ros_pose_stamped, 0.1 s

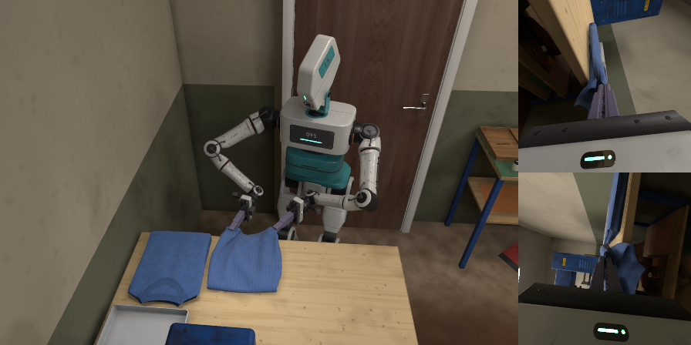R 544 -238 35, 100 -5 0, 0 0 -100, 4. L 474 -54 38, 93 -37 0, 0 0 100, 3. Base. Camera 1670 354 1387, -72 -29 -63, -35 93 -3
right_pose: {position: {x: 0.5443, y: -0.2380, z: 0.0348}, orientation: {x: -0.487, y: 0.513, z: -0.512, w: 0.488}}
right_gripper: {position: 0.0042}
left_pose: {position: {x: 0.4743, y: -0.0541, z: 0.0379}, orientation: {x: 0.587, y: 0.398, z: 0.396, w: 0.583}}
left_gripper: {position: 0.0027}
base: {forward: 0.0000, left: 0.0000, turn_left: 0.000}

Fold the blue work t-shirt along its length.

right_pose: {position: {x: 0.5456, y: -0.2397, z: 0.0381}, orientation: {x: -0.492, y: 0.515, z: -0.510, w: 0.483}}
right_gripper: {position: 0.0003}
left_pose: {position: {x: 0.4754, y: -0.0537, z: 0.0405}, orientation: {x: 0.587, y: 0.402, z: 0.392, w: 0.584}}
left_gripper: {position: 0.0000}
base: {forward: 0.0001, left: 0.0000, turn_left: 0.000}
